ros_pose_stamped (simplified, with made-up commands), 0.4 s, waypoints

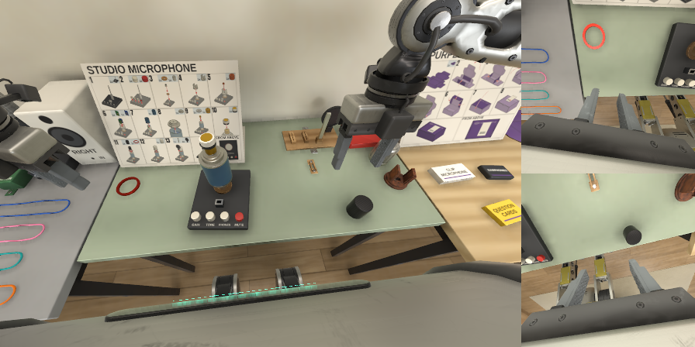R 306 -219 211, -20 1 -98, -3 -100 0, 71. L 330 340 191, 0 0 -100, -26 -97 0, 32. Base. Head -6 55. Camera 112 -8 476, 57 -6 -82, -11 -99 0
right_pose: {position: {x: 0.3063, y: -0.2190, z: 0.2108}, orientation: {x: -0.995, y: 0.013, z: 0.099, w: 0.004}}
right_gripper: {position: 0.0705}
left_pose: {position: {x: 0.3297, y: 0.3400, z: 0.1913}, orientation: {x: 0.992, y: -0.130, z: 0.001, w: 0.002}}
left_gripper: {position: 0.0323}
base: {forward: 0.0000, left: 0.0000, turn_left: 0.000}
head: {pan: -0.105, tilt: 0.960}

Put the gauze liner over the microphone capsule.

right_pose: {position: {x: 0.2818, y: -0.3012, z: 0.0809}, orientation: {x: -0.992, y: 0.002, z: 0.127, w: 0.002}}
left_pose: {position: {x: 0.3297, y: 0.3404, z: 0.1911}, orientation: {x: 0.992, y: -0.130, z: 0.001, w: 0.001}}
